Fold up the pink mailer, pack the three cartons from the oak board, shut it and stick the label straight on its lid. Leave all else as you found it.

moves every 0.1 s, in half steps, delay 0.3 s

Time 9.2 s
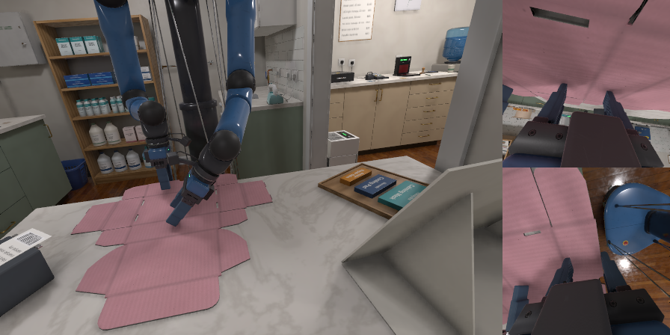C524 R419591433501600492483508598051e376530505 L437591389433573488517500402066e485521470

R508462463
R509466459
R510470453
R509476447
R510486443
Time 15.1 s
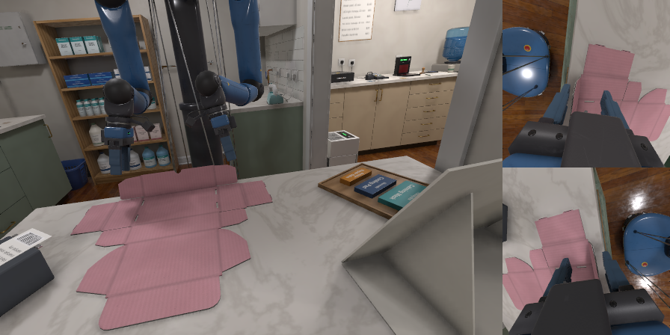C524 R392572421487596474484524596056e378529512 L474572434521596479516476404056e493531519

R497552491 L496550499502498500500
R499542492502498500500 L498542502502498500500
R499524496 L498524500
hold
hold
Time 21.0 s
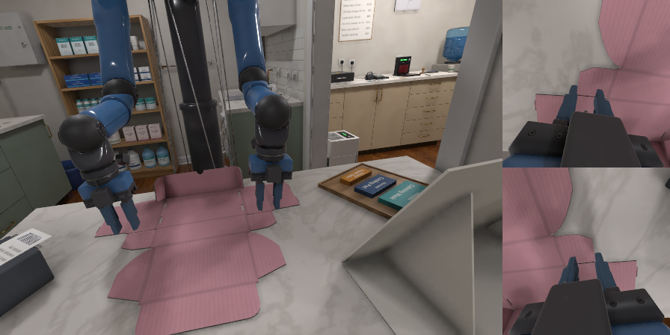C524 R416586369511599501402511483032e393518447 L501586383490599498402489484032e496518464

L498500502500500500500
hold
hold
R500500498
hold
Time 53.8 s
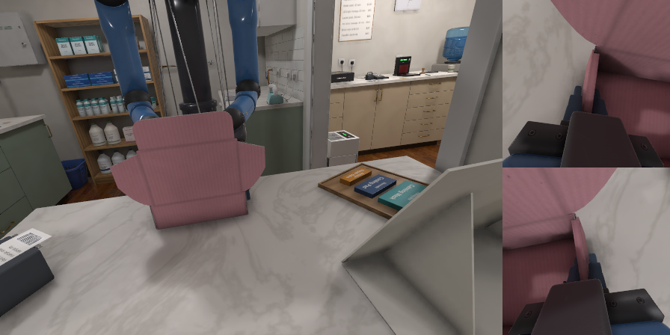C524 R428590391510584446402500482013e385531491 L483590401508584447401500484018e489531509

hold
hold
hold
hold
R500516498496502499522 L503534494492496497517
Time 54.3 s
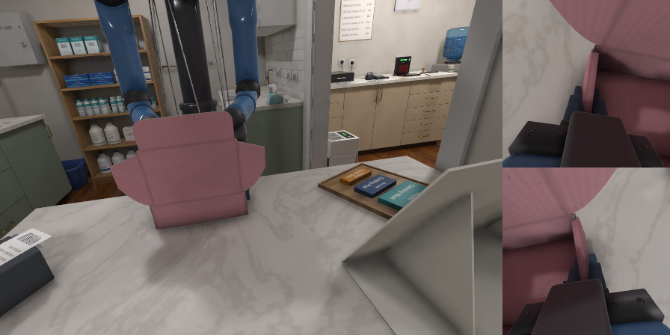C524 R428590391510584446402500482013e385531491 L483591401508585447401499484018e489531509

hold
hold
hold
hold
hold
R498506498 L503524494494496497500
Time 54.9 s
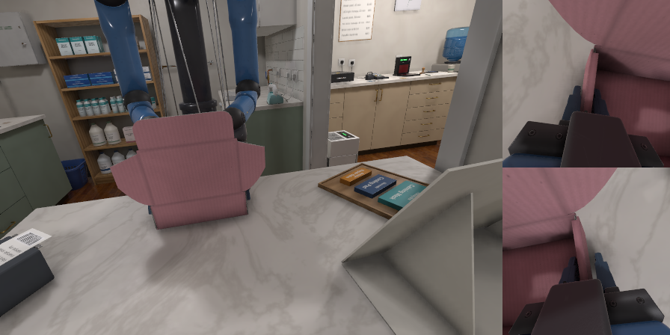C524 R428590391510584446402500482035e385531491 L483590401508585447401499484035e489531509

R498486498498500500500 L503500494
R499458496504500501500 L503470492496496497500
R501432496514502502500 L503434492506498499500
R500422498521502506500 L502414498518500503500
R500422498527500507500 L502414500528498505500
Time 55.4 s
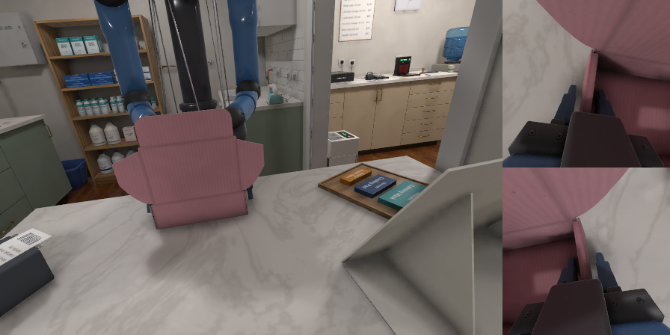C524 R428586391510585448402500482035e384532492 L483588400508585448401500483035e489532510

R485432506530500505500 L514426500526498504500
R446456521524500504500 L548452504506500501500
R411472538518500503500 L577470513488502498500
R396474550514500502500 L588474521480502497500
R398474550514502502500 L586474520480500497500
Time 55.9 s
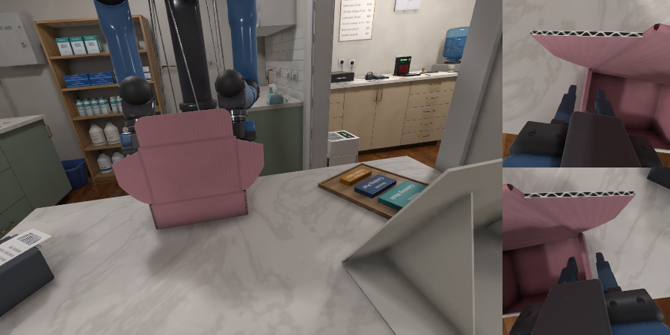C524 R423567392505595468401500483035e388531483 L488568400506592462401500483035e489531500

R416480541512502502500 L570478516484498497500
R441488527510500504500 L549486508488500496500
R470496509 L524496500494500497500
hold
hold
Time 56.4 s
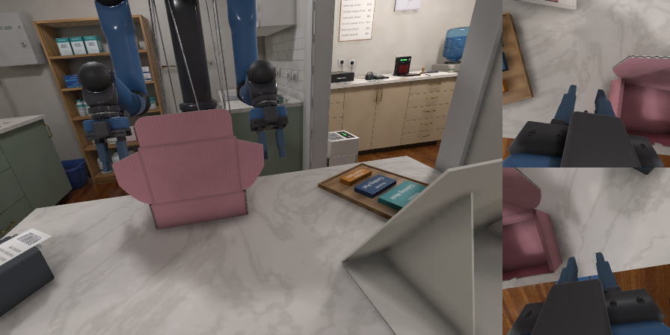C524 R399561404504598479401500483035e384531490 L508561405508585448401500484035e490531511

hold
L499500504
hold
R500500502 L499500504
R500500502 L499500504
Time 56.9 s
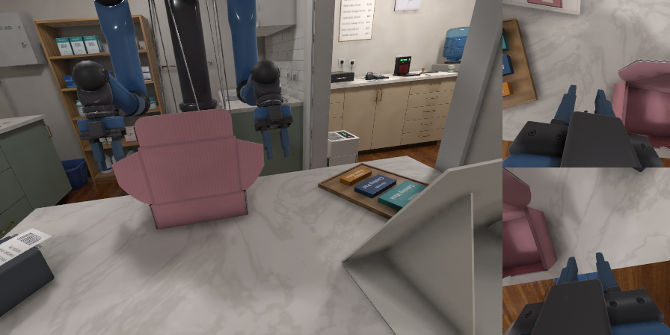C524 R398561403503598480401500483035e384531490 L509561404509585448401500484035e490531511

R500500502 L499500504
hold
hold
hold
B500505500
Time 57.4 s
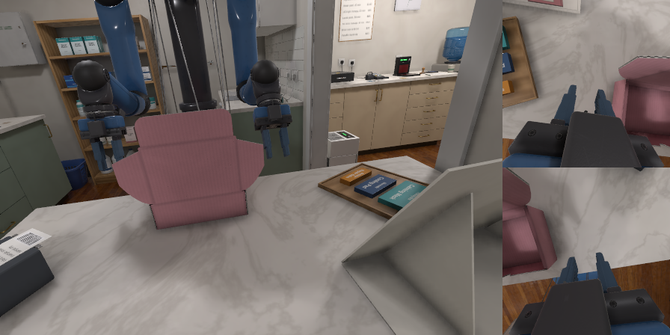C524 R398561404503598480401500483035e384531490 L509561405509585448401500483035e490531512

B501515500
B502525500
B502534500
L512502500 B502542501
B503548501
B503552500
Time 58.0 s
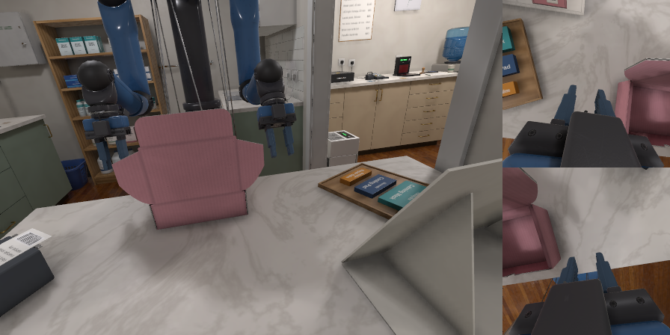C524 R402561405504598480401500483035e390531491 L513561406509585448401501483035e496531513

B503554500
B503554500
B503553500
B503551500
B503546500
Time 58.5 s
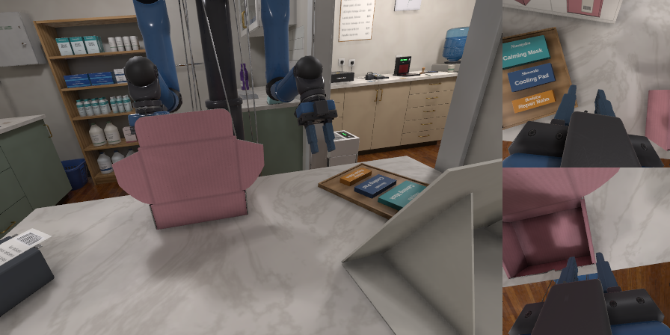C524 R434561408503598480401500483035e423531494 L545561409509585448401500483035e529531516

B502538500
B502530501
B501521501
B500511500
hold
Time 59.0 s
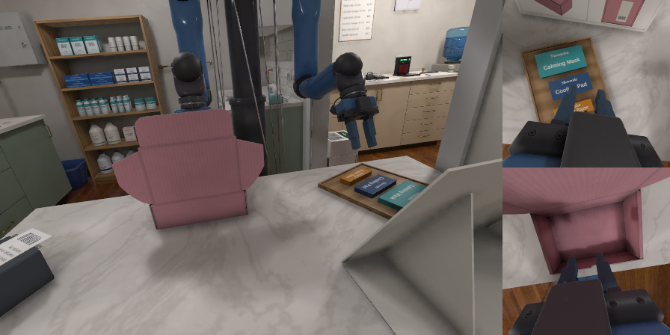C524 R458561411503598480401499483035e443531496 L570561412508585448401500483035e549531519

hold
hold
hold
L504502501
hold
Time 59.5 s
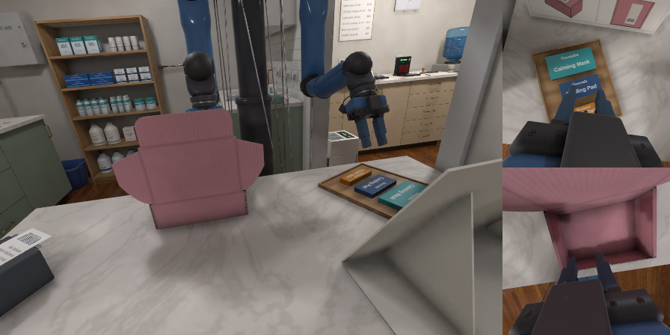C524 R463561411503598480401500483035e449531497 L575561413509585448401500483035e555531519

hold
hold
hold
L492514511511532496513
L488530520522562492500
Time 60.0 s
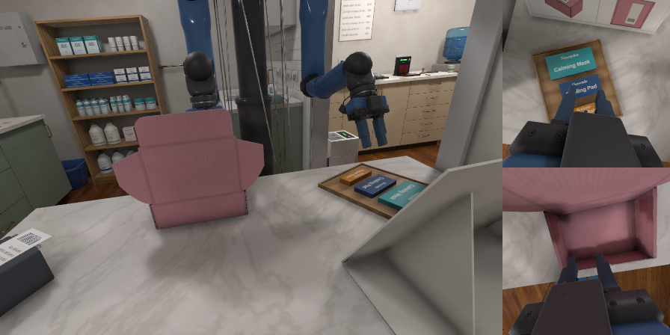C524 R464561411503598480401500483035e449531497 L575561413509585448401500483035e555531519

L490536525524572490500
L489536527524572490500
L489534527524572490500
L489534529524574490500
L491534529524574490500
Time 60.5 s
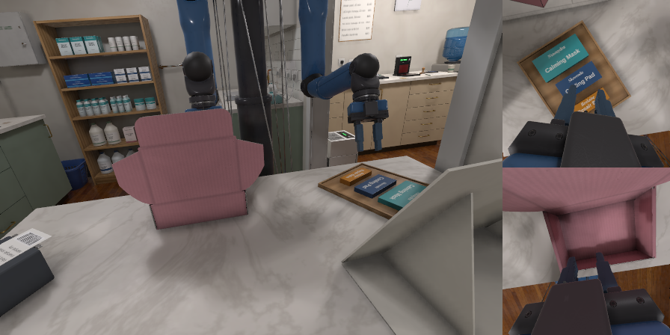C524 R463561411503598480401500483035e449531497 L573567416496591458402505521035e556531516

L493530527524568490500
L495518515515540494500
L499504504504512499500
L502500502
hold
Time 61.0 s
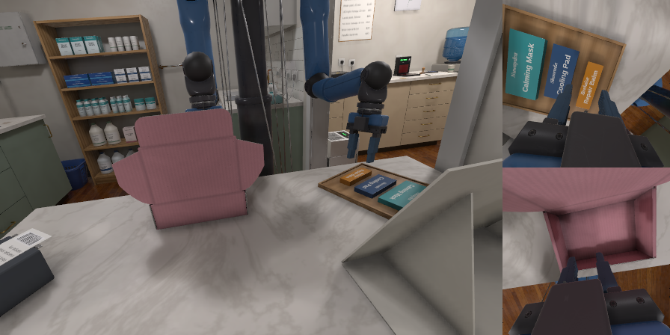C524 R463561411503598480401500483035e449531497 L570577424486598490442500582048e558530507

hold
hold
L500500498
L501500496
hold
